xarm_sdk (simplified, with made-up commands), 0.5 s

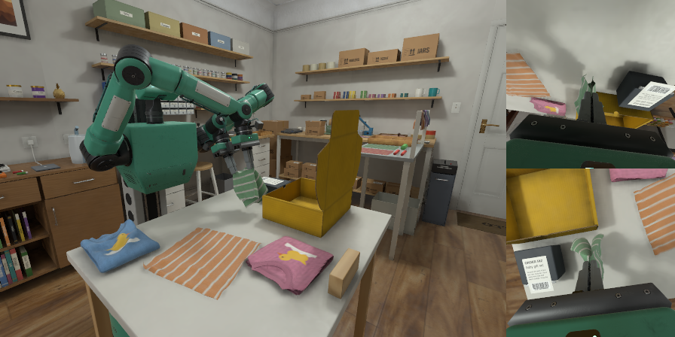R 529 106 183, 24 -1 -97, 0 -100 1, 2. L 444 102 150, 46 0 -89, 0 100 0, 2. Base. Camera 1094 -590 401, -60 76 -25, 78 62 0
right.set_servo_cartesian([529.1, 105.6, 183.4, 179.4, -13.9, 0.2])
right.set_gripper_position(16)
left.set_servo_cartesian([444.0, 102.2, 150.2, 179.9, 27.5, 179.8])
left.set_gripper_position(15)
base.move(0.0, 0.0, 0.0)

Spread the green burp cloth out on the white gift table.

right.set_servo_cartesian([514.9, 117.4, 165.8, 182.1, -14.4, -0.6])
right.set_gripper_position(11)
left.set_servo_cartesian([430.5, 115.6, 131.5, 176.8, 28.0, 178.3])
left.set_gripper_position(7)
base.move(-0.1, 0.2, 0.0)
